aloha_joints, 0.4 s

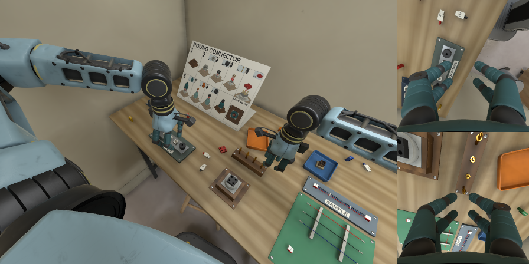R joints 92 28 -98 97 91 -83 68, 465 -72 895, 0 0 -100, 100 1 0, 19, tips 19 -18 131, 19 18 131, -19 18 131, -19 -18 131. L joints -32 114 32 133 103 -75 60, 356 262 948, 0 0 -100, -99 -11 0, 40, tips 18 28 131, 19 -28 131, -19 -28 131, -19 28 131. Torso joints 661. Base. Camera 122 36 1357, 57 29 -77, 45 -89 0
[-0.552, 1.984, 0.550, 2.313, 1.806, -1.309, 1.042, 0.35, 0.018, 0.028, 0.131, 0.019, -0.028, 0.131, -0.019, -0.028, 0.131, -0.019, 0.028, 0.131, 1.607, 0.497, -1.710, 1.687, 1.590, -1.447, 1.179, 0.17, 0.019, -0.018, 0.131, 0.019, 0.018, 0.131, -0.019, 0.018, 0.131, -0.019, -0.018, 0.131, 0.661, 0.000, 0.000, 0.000]

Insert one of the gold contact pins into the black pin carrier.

[-0.552, 1.984, 0.550, 2.313, 1.806, -1.309, 1.042, 0.35, 0.018, 0.028, 0.131, 0.019, -0.028, 0.131, -0.019, -0.028, 0.131, -0.019, 0.028, 0.131, 1.558, 0.489, -1.737, 1.667, 1.540, -1.403, 1.178, 0.18, 0.018, -0.018, 0.131, 0.019, 0.018, 0.131, -0.019, 0.018, 0.131, -0.019, -0.018, 0.131, 0.661, 0.000, 0.000, 0.000]
